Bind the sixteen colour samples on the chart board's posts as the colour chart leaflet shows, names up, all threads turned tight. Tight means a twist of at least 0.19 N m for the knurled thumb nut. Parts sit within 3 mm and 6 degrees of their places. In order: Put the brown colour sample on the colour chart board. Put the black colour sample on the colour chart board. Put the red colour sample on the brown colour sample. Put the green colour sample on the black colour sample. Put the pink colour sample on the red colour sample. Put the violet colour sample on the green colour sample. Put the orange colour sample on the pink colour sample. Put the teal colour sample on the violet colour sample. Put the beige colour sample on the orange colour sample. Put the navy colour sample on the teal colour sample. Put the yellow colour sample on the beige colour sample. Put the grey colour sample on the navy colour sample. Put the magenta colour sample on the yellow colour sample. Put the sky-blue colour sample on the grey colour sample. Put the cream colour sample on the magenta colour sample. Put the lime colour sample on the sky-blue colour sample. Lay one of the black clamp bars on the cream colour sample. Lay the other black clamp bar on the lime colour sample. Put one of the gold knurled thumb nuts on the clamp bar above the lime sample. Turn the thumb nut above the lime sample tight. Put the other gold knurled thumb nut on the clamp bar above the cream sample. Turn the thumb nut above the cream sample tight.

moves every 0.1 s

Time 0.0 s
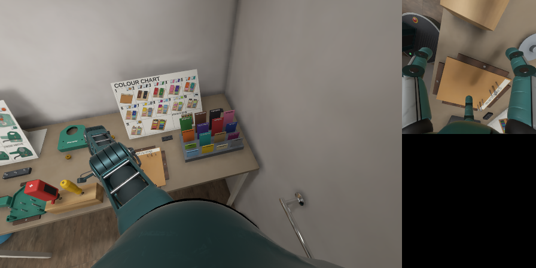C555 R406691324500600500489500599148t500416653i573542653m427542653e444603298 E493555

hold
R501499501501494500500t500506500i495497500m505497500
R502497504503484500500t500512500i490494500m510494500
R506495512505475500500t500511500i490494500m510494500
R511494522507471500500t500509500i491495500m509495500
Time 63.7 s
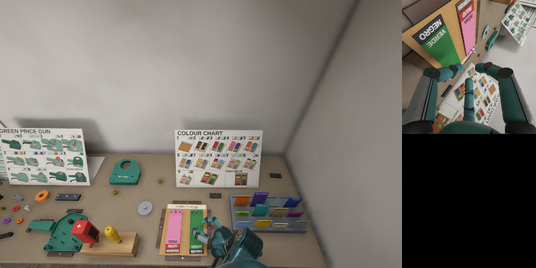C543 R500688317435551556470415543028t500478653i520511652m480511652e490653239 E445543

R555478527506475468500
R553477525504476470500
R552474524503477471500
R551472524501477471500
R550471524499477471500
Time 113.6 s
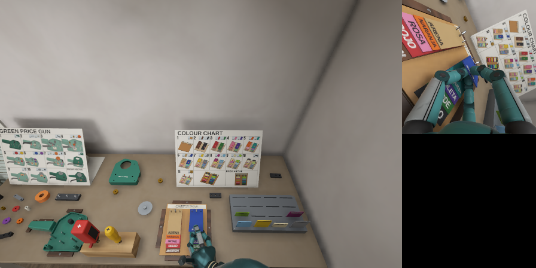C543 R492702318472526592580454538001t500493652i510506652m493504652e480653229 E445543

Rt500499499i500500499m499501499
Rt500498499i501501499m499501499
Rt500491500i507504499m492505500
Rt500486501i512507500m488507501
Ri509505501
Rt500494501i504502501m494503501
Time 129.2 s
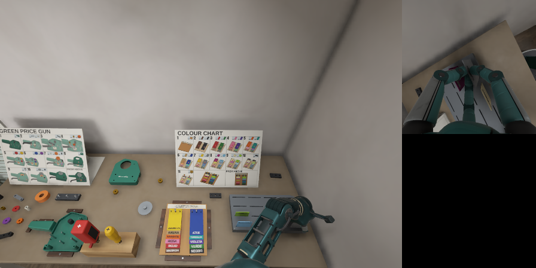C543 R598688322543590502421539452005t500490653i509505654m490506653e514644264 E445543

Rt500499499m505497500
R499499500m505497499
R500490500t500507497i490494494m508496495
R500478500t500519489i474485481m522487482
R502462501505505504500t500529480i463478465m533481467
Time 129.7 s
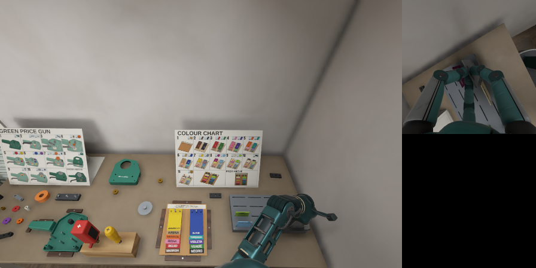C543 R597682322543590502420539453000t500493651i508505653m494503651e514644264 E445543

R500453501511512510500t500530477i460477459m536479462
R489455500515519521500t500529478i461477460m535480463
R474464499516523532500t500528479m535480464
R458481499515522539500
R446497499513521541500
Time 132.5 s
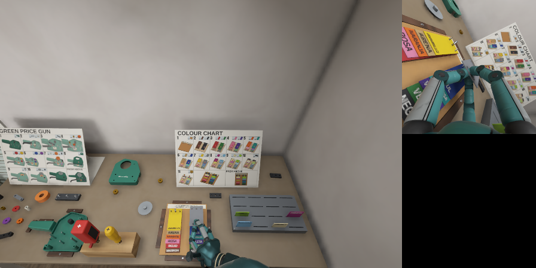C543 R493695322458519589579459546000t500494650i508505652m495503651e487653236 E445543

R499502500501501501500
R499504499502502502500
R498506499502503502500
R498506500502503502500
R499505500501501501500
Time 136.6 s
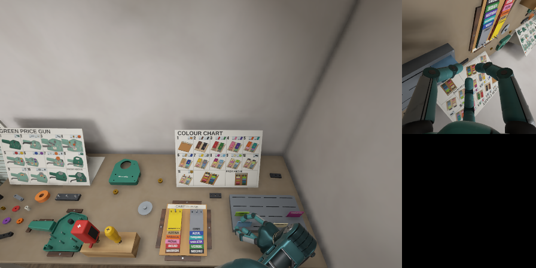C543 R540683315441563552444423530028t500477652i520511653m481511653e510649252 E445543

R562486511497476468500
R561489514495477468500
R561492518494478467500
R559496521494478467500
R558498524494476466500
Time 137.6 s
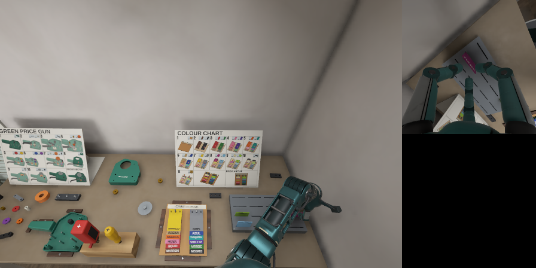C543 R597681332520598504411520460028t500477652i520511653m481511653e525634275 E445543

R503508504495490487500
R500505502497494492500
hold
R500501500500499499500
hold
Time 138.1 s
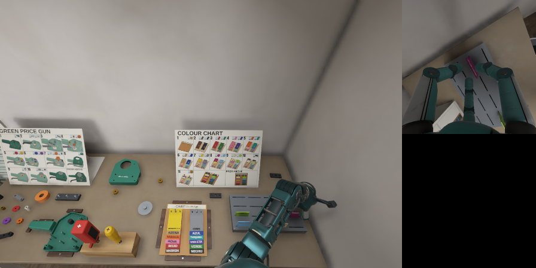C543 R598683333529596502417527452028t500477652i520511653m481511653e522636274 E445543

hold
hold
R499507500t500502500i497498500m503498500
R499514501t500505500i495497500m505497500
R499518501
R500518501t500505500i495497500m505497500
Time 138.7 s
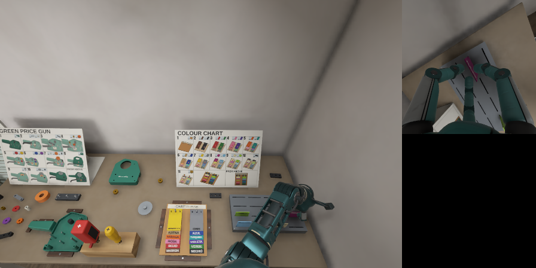C543 R598688333529596502416527452020t500481652i516509653m485509653e522636274 E445543

R500514501t500505500i495497500m505497500
R500508500t500505500i495497500m505497500
R500503500t500505500i495497499m505497499
Rt500505500i495497499m505497499
Rt500505500i495497500m505497500
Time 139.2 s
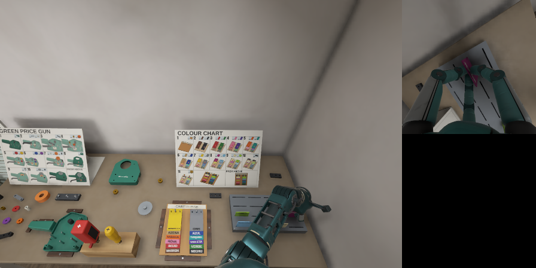C543 R598692333529596502416527452006t500488652i510506653m491505653e522635275 E445543

Rt500505500i499500500m500500499
Rt500505500m499500500
R500499500t500506497i490494495m509495495
R499490500t500517489i474485482m524486483
R499479500501501501500t500527479i463478466m536479467
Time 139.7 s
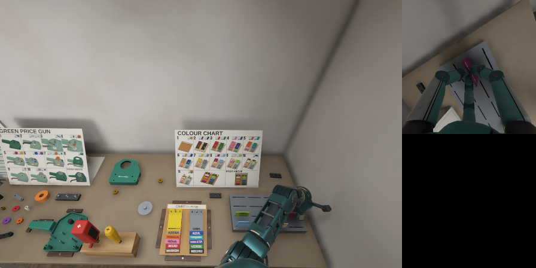C543 R598690333529596502416527452000t500493652i509505653m494504652e522636274 E445543

R495472499508505506500t500531476i460477460m537478462
R486472498516510513500
R467481499521514520500t500529477
R448493501522515525500
R438500502520514526500
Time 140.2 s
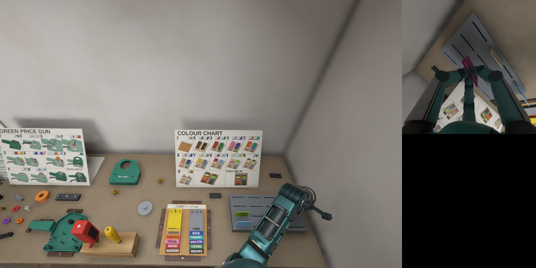C543 R584680334506596527404513475000t500494651i508505652m495503651e518641268 E445543

R436503504517513526500
R436505505514513527500
R436506506513514529500
R436507506511515531500
R437508505509515532500
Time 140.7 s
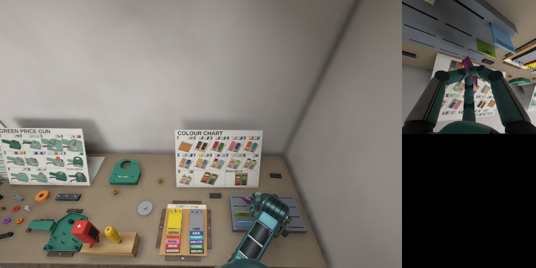C543 R549681337473579554405468499000t500494651i508505652m495503651e506648258 E445543

R436510504507516533500
R436511502506516534500
R436512500504517536500
R436512497501517538500
R436512494499518540500
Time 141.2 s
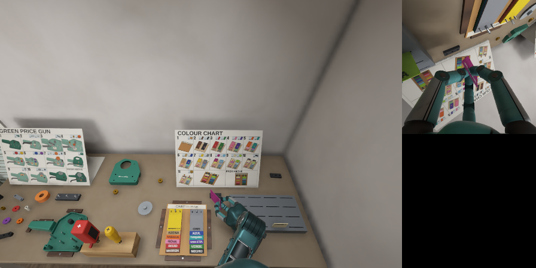C543 R514686338451548573445418518000t500494651i508505652m495503651e495652246 E445543

R436512492497519541500
R437512488494519543500
R439511485491519544500
R445510482489519544500
R450510481487519543500
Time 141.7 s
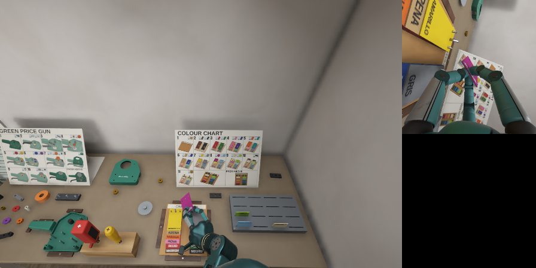C543 R482690333455520587526410534000t500494651i508505652m495503651e484653230 E445543

R459511482485519541500
R469512484485518538500
R482512489487514530500
R492511495490510521500
R498507499494506512500
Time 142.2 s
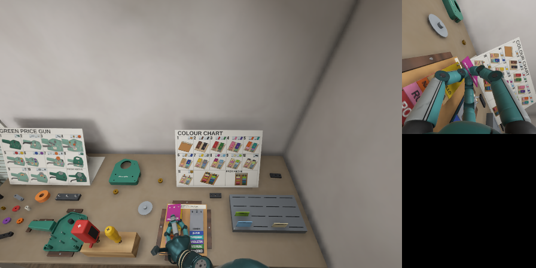C543 R468695326471519594581452535000t500494651i508505652m495503651e482652220 E445543

R500504500497503505500
hold
hold
hold
hold
hold
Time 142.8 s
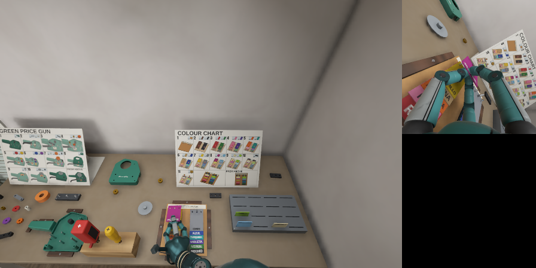C543 R468696326472520594583457534000t500494651i508505652m495503651e482652219 E445543

R499504499502501501500
R499508498502503501500
R500508499
R500506500500501499500
R500504501498500498500
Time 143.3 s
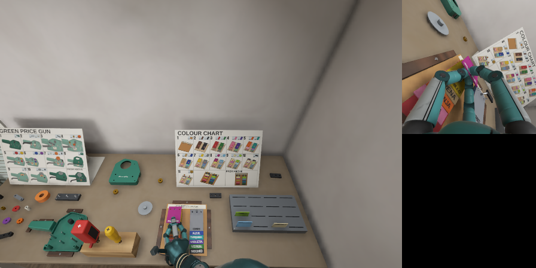C543 R468699326475519595584456531000t500494651i508505652m495503651e483652219 E445543

R500503502496500498500
R500501502496500498500
R500501501495499498500
R500501500495499498500
R500501501496499498500
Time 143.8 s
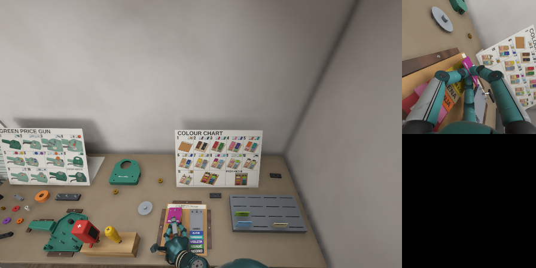C543 R468701326475527593582456535000t500494651i508505652m495503651e483652220 E445543

R500501500497500499500
hold
R500500500
hold
Rt500528478i462478462m536479464
Rt500519486i471483474m527485476
Rt500500496i492496492m505497493
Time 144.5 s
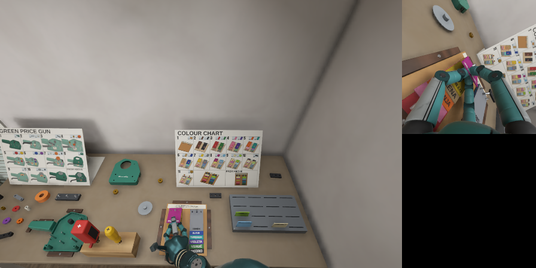C543 R468701326475529592582456536000t500494651i508505652m495503651e483652220 E445543

Rt500486501i509505499m488507501
Rt500485502i512507500m485508502
Rt500486503i513507501m484509503
Ri507504502m491505502
Rt500498500i502501501m498501500
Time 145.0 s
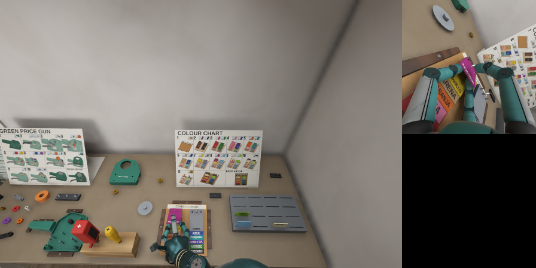C543 R468701326475529592582456536030t500478652i520512652m480512652e483652220 E445543

R500500499
R499499496
R498499491
R498497484
R499495480500499499500
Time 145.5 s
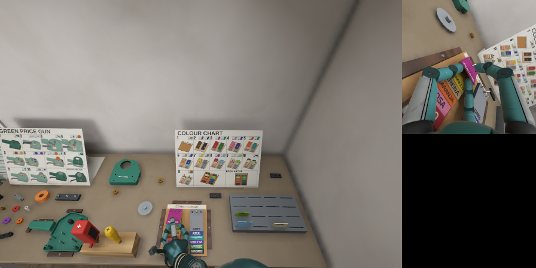C543 R468700322475529592582456536029t500478652i520511653m480511652e482651216 E445543

R500491483501498498500
R501487489502495495500
R506487495504486486500
R512490500507477476500
R523492505508472469500
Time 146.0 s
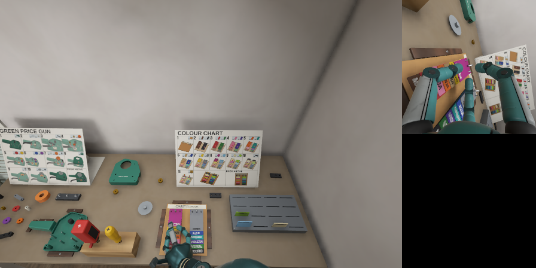C543 R470694317463530588563438547029t500478652i520511653m480511652e479650215 E445543

R532492507508470466500
R539491507507469466500
R544490507507468466500
R547487507506467465500
R549486506504467465500
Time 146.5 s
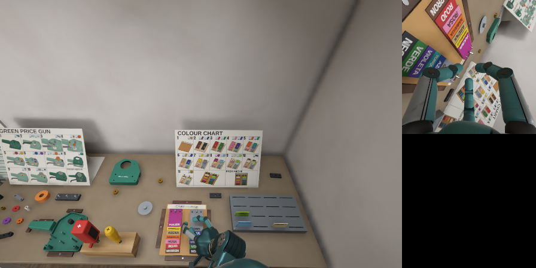C543 R490690319442550565484415551029t500477652i520511653m480511652e486653235 E445543

R551484505503467466500
R552483505502466467500
R553482505501465466500
R553482505500465467500
R552485505498465467500
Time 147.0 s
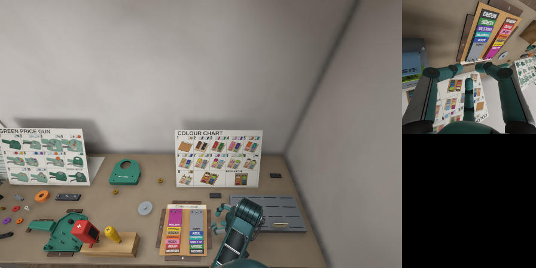C543 R518682320452582532417446514029t500477652i520511653m480511652e498651253 E445543

R551489506497465467500
R546495506496466468500
R538500506495469471500
R524504505495475477500
R512506504497481483500
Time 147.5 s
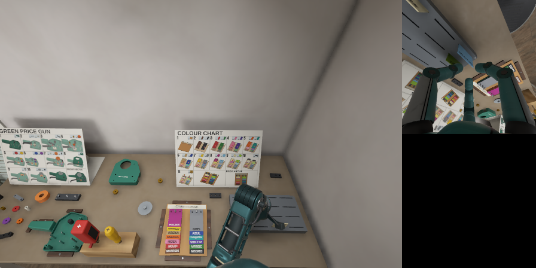C543 R540680322490599506407493464029t500477652i520511653m480511652e500649260 E445543

R504506501498487489500
R501504500499492494500
R500501501500496497500
R500500501500499499500
R500500500
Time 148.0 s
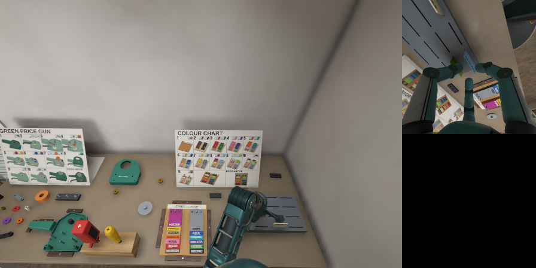C543 R542682323500600503413502451029t500477652i520511653m480511652e498650258 E445543

hold
hold
R499508500t500504500i496497500m504498500
R499515501
R499519501t500504500i495497500
R499518501499500500500t500504500i495497500m504498500
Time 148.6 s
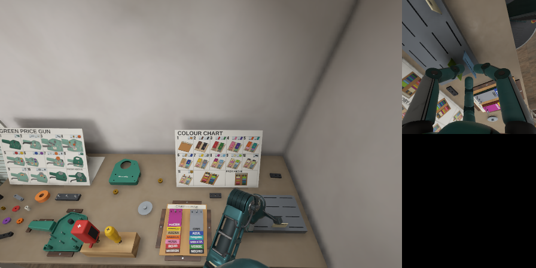C543 R542687323500600503413501451021t500481652i516509653m484509652e498650257 E445543

R499514501t500504500i495497500m504498500
R500508501t500504500i495497500m504498500
R500504500t500504500i495497500m504498500
Rt500504500i495497499m504498500
Rt500504500i495497499m504498500
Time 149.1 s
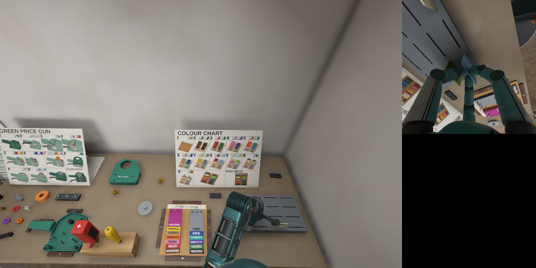C543 R542692323500600502413501451008t500487652i509505653m489507652e497650256 E445543

Rt500504500i499499499m504497500
Rt500499500m505497500
R500498500m505497500
R500490500t500501500i498499499m502499499
R500480500501501501500t500515493i482490489m516491488
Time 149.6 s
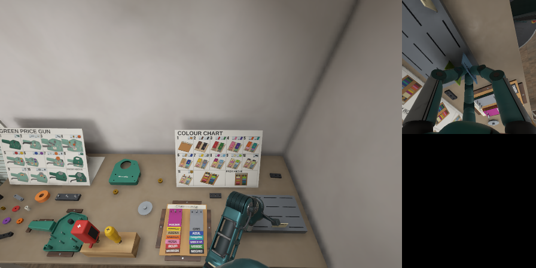C543 R541690323500600502413501451005t500488653i510506653m492504654e497650256 E445543

R499473500503508507500t500526484i469482474m530483473
R497472500504517514500t500531476i461478461m537479461
R491479499505526522500t500529478i462478462m535480463
R482488499506532528500
R475495499506534532500m535480464
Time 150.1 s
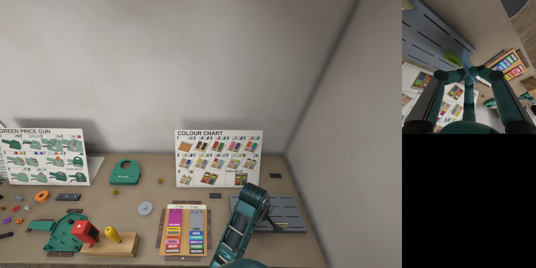C543 R536678323473595516404476484000t500494650i508505652m495503651e503648261 E445543

R470501499506534533500
R467506499504534533500
R466509499503534533500
R466511500503534534500
R466512501503533534500
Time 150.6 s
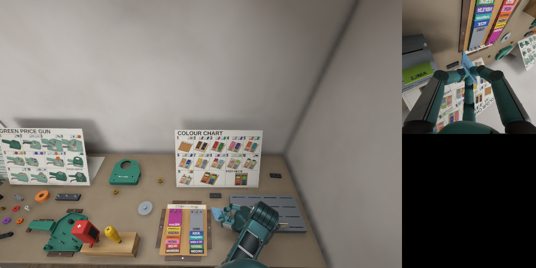C543 R518681324444565551442425532000t500494650i508505652m495503651e500651252 E445543

R467512502503533534500
R467512502503533534500
R468512501502533534500
R470512501502533534500
R472512500501533535500
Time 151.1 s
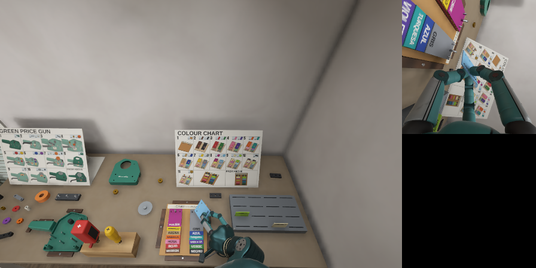C543 R501686326458529586521411540000t500494650i508505652m495503651e486653234 E445543

R474513498500533535500
R479515496498531533500
R484517496497528531500
R491516497497522525500
R496514498496516517500
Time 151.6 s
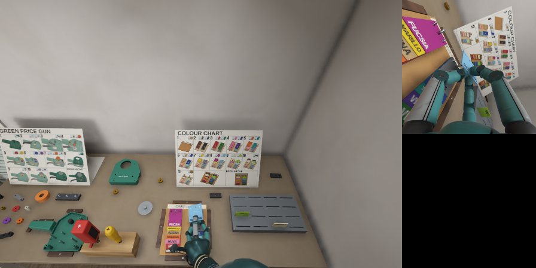C543 R492693325496519598581443514000t500494650i508505652m495503651e476651219 E445543

R499509499497509510500
R500504500499504504500
hold
hold
R500500500
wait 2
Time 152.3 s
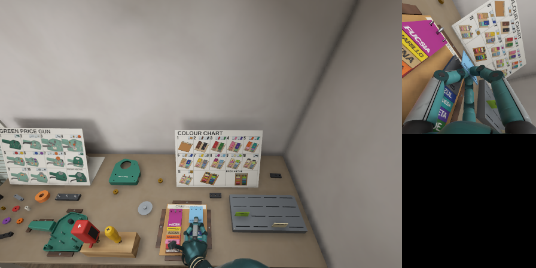C543 R492696325502521598587451508000t500494650i508505652m495503651e476651217 E445543

R500504501502501501500
R500509500503502501500
R499509500
R499506500
R500504501499500500500
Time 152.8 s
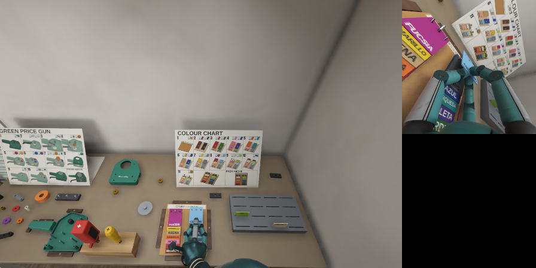C543 R492699325504518598587452505000t500494650i508505652m495503651e477651217 E445543

R500503501497500501500
R500502501495500501500
R500501501495500500500
R500501501495500500500
R500501500495500500500
